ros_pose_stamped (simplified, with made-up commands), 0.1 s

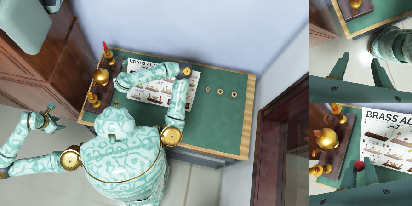R 465 -87 325, 50 -1 -87, -1 -100 1, 17. L 331 298 267, 14 -26 -95, -88 -48 0, 47. Base. Camera -107 -131 1444, 34 -6 -94, -23 -97 -2
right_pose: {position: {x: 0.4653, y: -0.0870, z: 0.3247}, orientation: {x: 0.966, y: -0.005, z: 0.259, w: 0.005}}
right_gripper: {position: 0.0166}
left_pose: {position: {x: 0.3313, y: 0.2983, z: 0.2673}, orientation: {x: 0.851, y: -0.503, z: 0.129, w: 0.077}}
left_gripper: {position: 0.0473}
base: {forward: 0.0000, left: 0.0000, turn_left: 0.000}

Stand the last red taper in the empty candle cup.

right_pose: {position: {x: 0.4722, y: -0.0323, z: 0.3151}, orientation: {x: 0.963, y: -0.006, z: 0.268, w: 0.003}}
right_gripper: {position: 0.0088}
left_pose: {position: {x: 0.3312, y: 0.2984, z: 0.2673}, orientation: {x: 0.851, y: -0.503, z: 0.130, w: 0.078}}
base: {forward: -0.0001, left: 0.0000, turn_left: 0.000}
